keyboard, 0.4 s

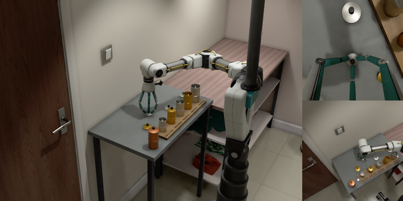R -9 1195 1910, 0 100 0, -5 0 -100, 25, tips 0 -18 199, 16 9 199, -17 10 199. Base. Camera 1223, 0 51 86, 100 0 0

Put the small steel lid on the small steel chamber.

> d1 x18 thumb 0 5 0 index -3 -2 0 middle 3 -2 0
